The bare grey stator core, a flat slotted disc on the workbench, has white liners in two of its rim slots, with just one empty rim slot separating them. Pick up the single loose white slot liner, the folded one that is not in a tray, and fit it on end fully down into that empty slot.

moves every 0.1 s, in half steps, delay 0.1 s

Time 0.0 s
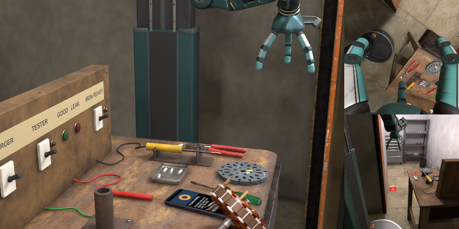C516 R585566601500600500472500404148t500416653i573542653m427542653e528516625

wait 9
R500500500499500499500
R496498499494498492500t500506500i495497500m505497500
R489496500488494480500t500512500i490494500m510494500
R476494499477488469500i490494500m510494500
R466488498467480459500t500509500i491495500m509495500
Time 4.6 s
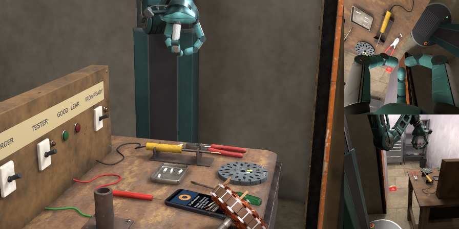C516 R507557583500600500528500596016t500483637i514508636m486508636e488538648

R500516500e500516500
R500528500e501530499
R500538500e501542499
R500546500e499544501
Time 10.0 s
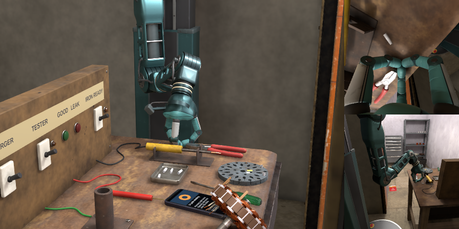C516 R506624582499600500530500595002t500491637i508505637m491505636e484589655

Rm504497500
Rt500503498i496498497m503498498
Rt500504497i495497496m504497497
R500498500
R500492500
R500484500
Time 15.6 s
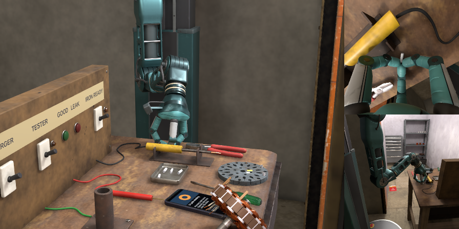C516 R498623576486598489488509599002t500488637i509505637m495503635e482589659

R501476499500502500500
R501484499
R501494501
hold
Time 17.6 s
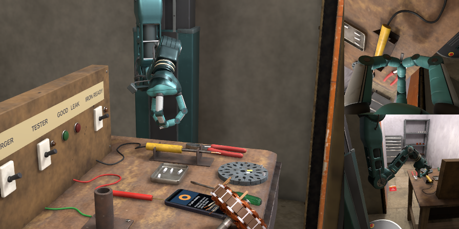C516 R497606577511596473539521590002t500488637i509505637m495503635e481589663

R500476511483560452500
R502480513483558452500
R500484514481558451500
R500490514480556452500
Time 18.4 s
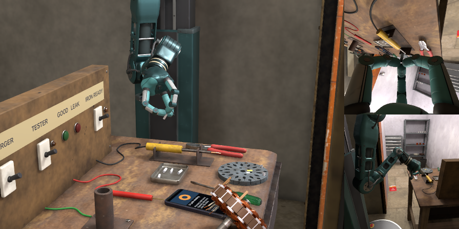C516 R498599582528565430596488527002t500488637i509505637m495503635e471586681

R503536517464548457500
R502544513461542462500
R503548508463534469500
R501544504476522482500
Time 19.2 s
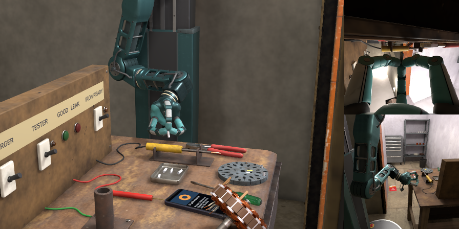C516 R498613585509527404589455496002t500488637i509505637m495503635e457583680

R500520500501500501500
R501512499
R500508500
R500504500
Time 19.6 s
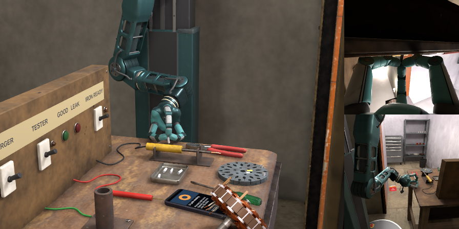C516 R498617585509527404590456496002t500488637i509505637m495503635e457583679

R500504500
hold
hold
Ri493497496
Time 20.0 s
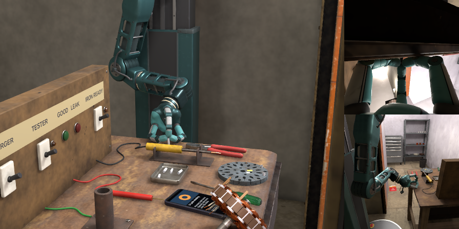C516 R498618585509527404590456496002t500488637i509505637m495503635e457584679

Ri493497496
Ri493497496
Ri493497496
Ri493497496
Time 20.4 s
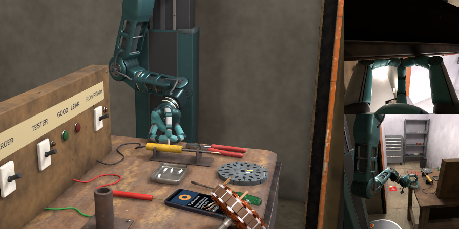C516 R498618585509527404590456496002t500488637i509505637m495503635e457584679

R501500501i493497496
Ri493497496
Ri493497495
Ri493497495
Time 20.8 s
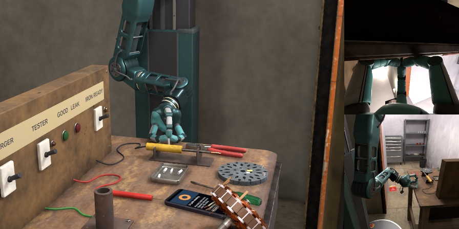C516 R498618585509527404590456496002t500488637i509505638m495503635e457584679

Ri492497495
Rt500503498i496498497
Rt500501500i499500500m501500500
Rt500499500i501500500m499500500
Rt500498500i502501500m498501500
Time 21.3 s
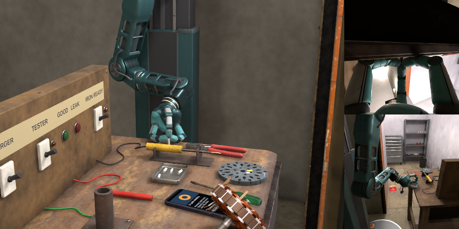C516 R498618585509527404590456496002t500488637i509505638m495503635e457584679

Rt500497500i503501500m497502500
Rt500495499i505503499m493504500
Rt500497499i504502499m493504501
hold
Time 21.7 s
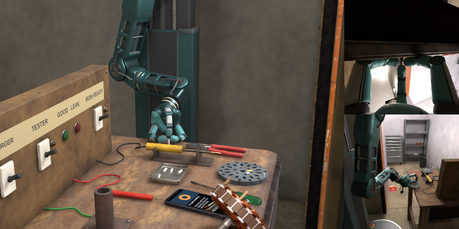C516 R498618585509527404590456496011t500484637i512507637m491505635e457584679

Rm497502501
Ri502501500
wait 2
R500498500
R500496500
R500490500i502501501
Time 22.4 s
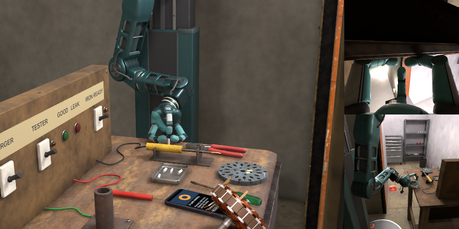C516 R498618585509528404590456496015t500483636i514508636m486508636e457584679

R500482500i500500501
R500478500503498503500i499500500
R500480500510496507500
R500482500520490514500
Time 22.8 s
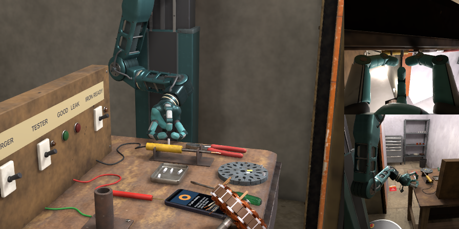C516 R498615585509528405590457496016t500483636i515509637m486508636e457583680

R501478499530484521500
R500476497538476529500
R500476497546468533500
R499482499548462536500
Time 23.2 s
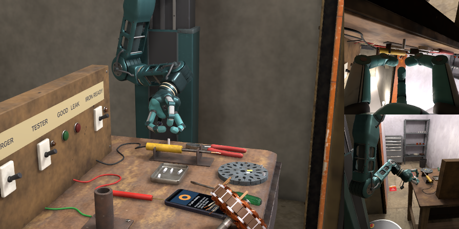C516 R498611585514548413595470499016t500483636i514508636m486508636e461584681

R500488500547458538500
R500496500546454536500
R501500499543450536500
R500502497541448535500
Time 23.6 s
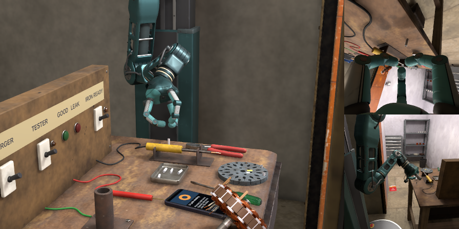C516 R499609586519577440598491520016t500483636i514508636m486508636e472587676

R500506500540448534500
R501510499537446534500
R501512499536444532500
R501512499534446531500
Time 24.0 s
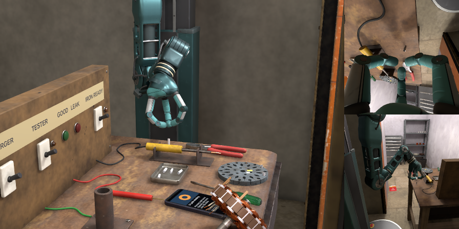C516 R499611586515594471584503554016t500483636i514508636m486508636e480589664

R501510499531454525500
R501508499523464520500
R501508499516474513500
R500508500510484507500
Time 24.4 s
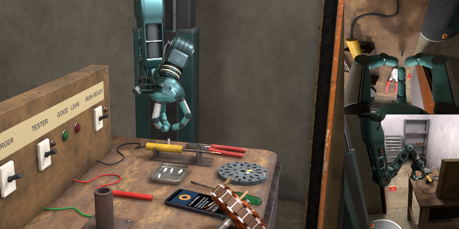C516 R499613586503600495562501579016t500483636i514508636m486508636e484589655

R500504500506494503500
hold
hold
hold
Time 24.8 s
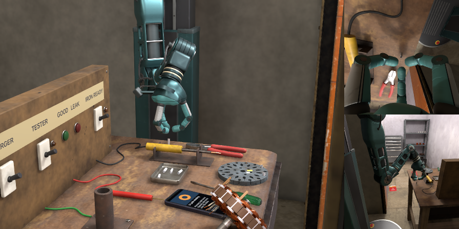C516 R499614586500600501556499583016t500483636i514508636m486508636e485589653

R497510500
R494522500499500501500
R497526500
R500524500
R500520500
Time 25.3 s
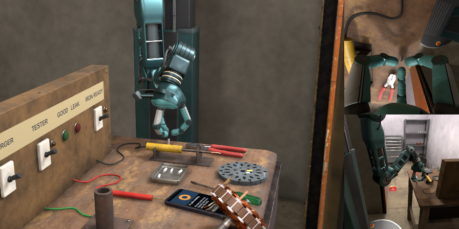C516 R498617586499600500556500583016t500483636i514508636m486508636e484589655

R500516500
R500508500
hold
hold
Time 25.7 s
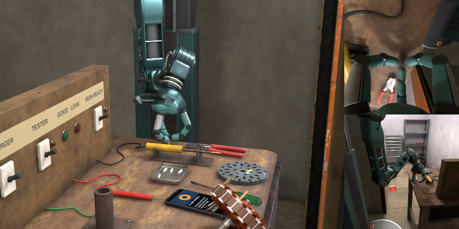C516 R498621586500600500556500583016t500483636i514508636m486508636e484589656

hold
Rt500505500i496498500m504498500
hold
Rt500505500i496498500
Rt500504500i496497500m504498500
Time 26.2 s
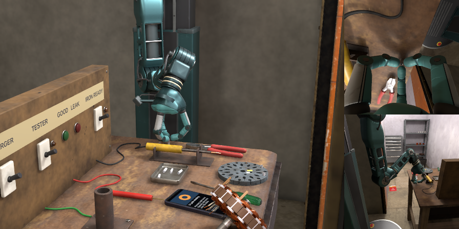C516 R498621587500600500556500583009t500487636i511507636m489506636e484589656

Rt500504500i496498500m504498500
Rt500504500i496497500m504498500
Rt500505500i496497500m504498500
Rt500500499i499499499m501499499
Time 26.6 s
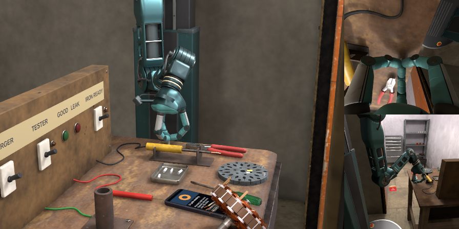C516 R498620586500600500556500583001t500491637i508505637m492504637e484589656

Rt500502498i496498497m504498497
R500504500i496498496m504498496
hold
Ri497498497
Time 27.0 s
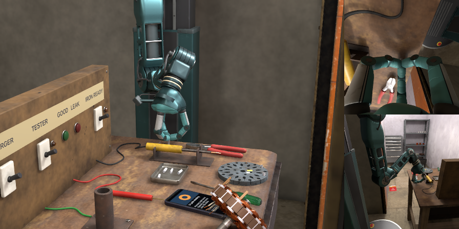C516 R498620586500600500556500583001t500492636i508504637m492504636e484589656

R500500500
R500494500t500502499
R500486500
R500480500
R500480500
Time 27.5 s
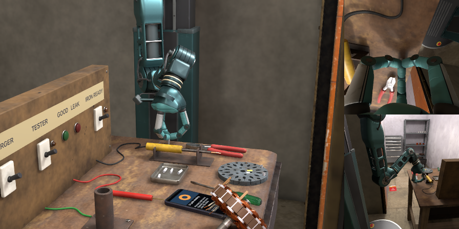C516 R498619587499600500556500583001t500492636i508504636m492504636e484589656

hold
hold
hold
R501488499494498497500
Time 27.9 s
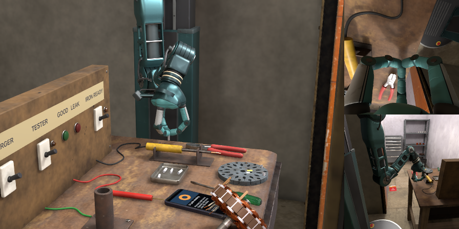C516 R498617587500600500556500583001t500492636i508504636m492504636e484589655

R506474494489494494500
R518462484484484493500
R531460471483474495500
R548460454482468496500
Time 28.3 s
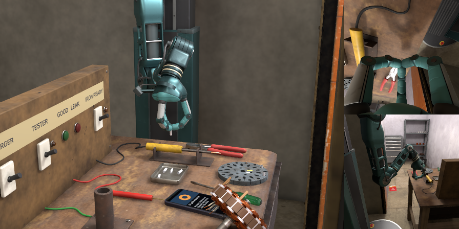C516 R501611584503600492550505587001t500492636i508504636m492504636e484589656

R562466443483466497500
R573472434487466499500
R577480430492468500500
R578484426493470501500
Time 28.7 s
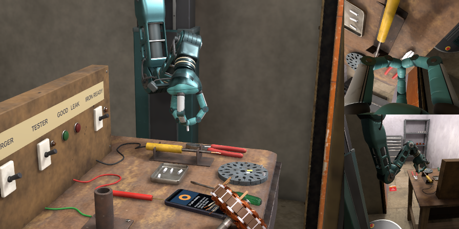C516 R513605572507598483528514595001t500492636i508504636m492504636e488588648

R578488426496472504500
R580494424499472504500
R580498424501474504500
R580502424504474504500
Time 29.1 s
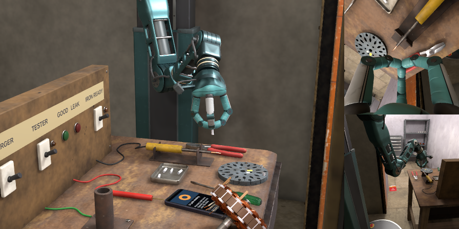C516 R530603556508598483508516598001t500492636i508504636m492504636e497584634

R581504426507474507500
R580508424509472508500
R578512426510472510500
R570520431511474508500
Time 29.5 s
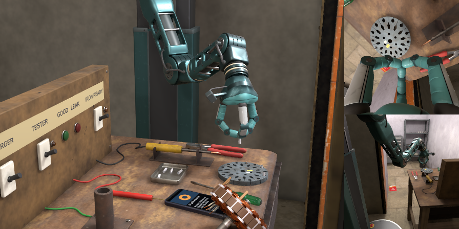C516 R546604541505599490488510599001t500492636i508504636m492504636e508574618

R563524439513474507500
R548528454511478506500
R529528473506484503500
R514530489503490500500
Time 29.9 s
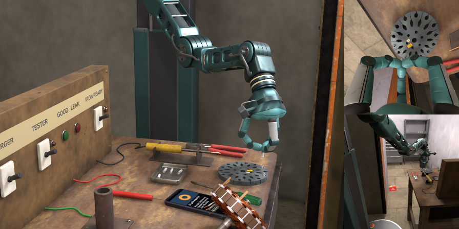C516 R558609530500600500471500596001t500492636i508504636m492504636e517557604

R504530496
R500526497
R497522500
R499516501
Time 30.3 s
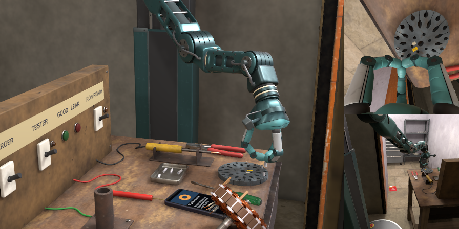C516 R559614529500600500468500595001t500492636i508504636m492504636e518553601

R499512501
R500506500
hold
hold
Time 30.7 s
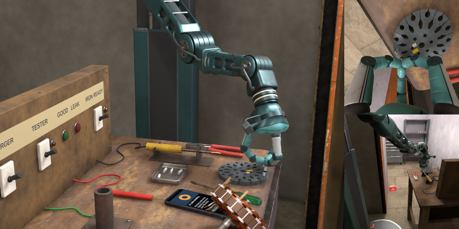C516 R559616529500600500468500595001t500492636i508504636m492504636e518554601

hold
R500502503
R500504503
R501506501
R500504500
R500504500
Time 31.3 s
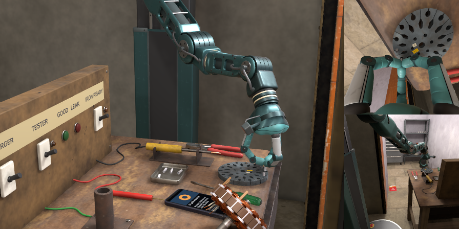C516 R559617529500600500468500595001t500492636i508504636m492504636e518554601

R499506501
R500510500
R500512500
R500510500
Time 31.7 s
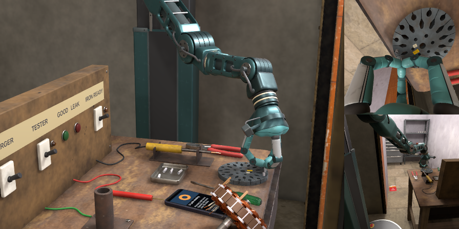C516 R559618529500600500468500595001t500492636i508504636m492504636e518554601

R500508500
R500506500
hold
R500502500
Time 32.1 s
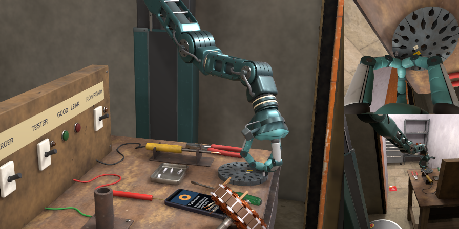C516 R559620529500600500468500595001t500492636i508504636m492504636e519553601

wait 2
Rt500501499i498499498m503498497
Rt500501500i499500500m501499499
Rt500499500i501500500m499500500
Rt500498500i501501500m499501500
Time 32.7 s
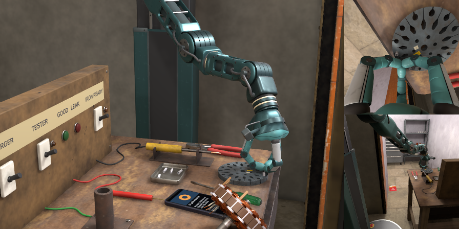C516 R559620529500600500468500595001t500492636i508505636m492504636e519553601

Rt500497500i503502500m497502500
Rt500493500i505503500m495503500
Ri505503500
Rt500496500
